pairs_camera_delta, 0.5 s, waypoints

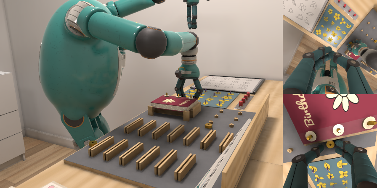R 194 21 1133, 4 97 25, -76 -14 64, 28, tips 0 -23 145, 12 22 147, -12 22 147. L 231 -308 1244, 5 96 26, 1 26 -96, 0, tips 0 5 144, 12 -3 146, -12 -4 147. Base. Camera 375, -5 -96 -26

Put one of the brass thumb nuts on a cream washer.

R: position x=+1 y=+21 z=+6 rotation rx=+0.1 ry=+0.0 rz=-0.1 grip=-22 thumb thumb_x=+0 thumb_y=+6 thumb_z=+0 index index_x=+0 index_y=-7 index_z=+0 middle middle_x=+0 middle_y=-6 middle_z=+0 | L: position x=+0 y=+0 z=+0 thumb thumb_x=+0 thumb_y=-1 thumb_z=+0 index index_x=+0 index_y=+3 index_z=-1 middle middle_x=+0 middle_y=+2 middle_z=-1
